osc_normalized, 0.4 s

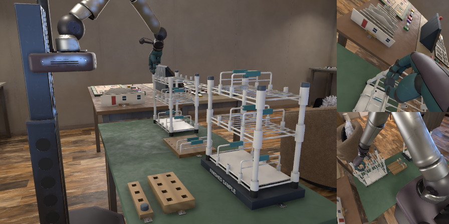R 512 277 366, 0 0 -100, 0 100 0, 17, tips 15 30 124, 24 62 126, 7 63 125, -10 43 56, -22 42 51. Base. Camera 83 -1282 481, 31 92 -23, 95 -32 -1

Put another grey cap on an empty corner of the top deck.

[0.121, 0.353, 0.031, -0.010, -0.008, 0.125, 0.96, 0.000, 0.000, 0.000, 0.000, 0.000, 0.000, 0.000, 0.000, 0.000, 0.000, 0.000, 0.000, 0.000, 0.000, 0.000, 0.000, 0.000, 0.000]
